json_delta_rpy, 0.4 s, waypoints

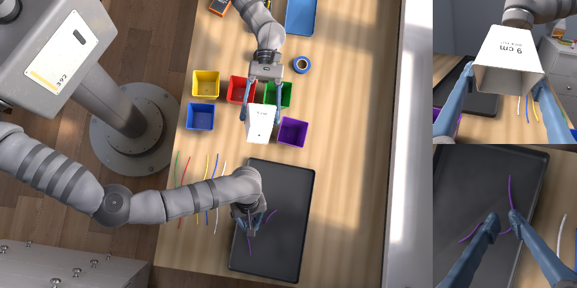R 724 -91 74, 37 -34 -87, -67 -74 0, 14. L 563 185 217, 44 -90 -8, -90 -44 0, 83. Camera 592 -81 1211, -9 13 -99, 83 56 0

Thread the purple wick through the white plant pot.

{"right": {"position": {"x": -3.1, "y": -12.2, "z": -57.9}, "rotation": {"roll": -0.1, "pitch": 0.0, "yaw": -6.6}}, "left": {"position": {"x": 0.0, "y": -0.1, "z": 0.0}, "rotation": {"roll": -0.2, "pitch": -0.1, "yaw": -0.1}, "grip": 0.59}}
